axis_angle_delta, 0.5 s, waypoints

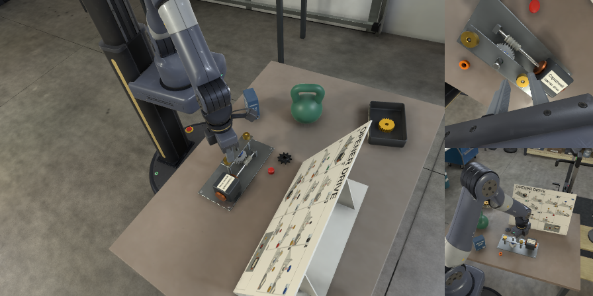R 395 -249 831, 0 -1 -100, 79 -61 1, 33. Base. Camera 754 -677 1541, -42 48 -77, 86 48 -17

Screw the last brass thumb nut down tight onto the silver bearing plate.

position: 0.8 7.5 0.3; rotation: 0.01 0.00 1.00 32.2
base: 0.0 0.0 0.0
